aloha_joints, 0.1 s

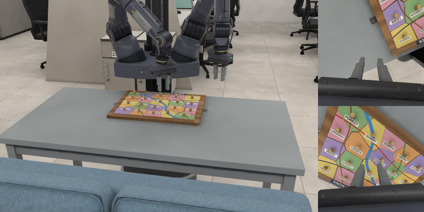R joints -26 53 11 97 -35 48 34, 420 42 895, 0 0 -100, 45 -89 0, 29. L joints 4 19 -14 122 -26 36 -39, 354 305 920, 0 0 -100, -69 -73 0, 29. Torso joints 547. Base. Camera 1870 70 1450, -91 -3 -41, -3 100 -2
[0.064, 0.330, -0.238, 2.137, -0.446, 0.633, -0.687, 0.26, -0.450, 0.930, 0.184, 1.686, -0.614, 0.835, 0.591, 0.26, 0.547, 0.000, 0.000, 0.000]

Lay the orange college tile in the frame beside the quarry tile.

[0.064, 0.330, -0.238, 2.136, -0.446, 0.634, -0.687, 0.26, -0.422, 0.848, 0.194, 1.739, -0.599, 0.861, 0.559, 0.26, 0.547, 0.000, 0.000, 0.000]
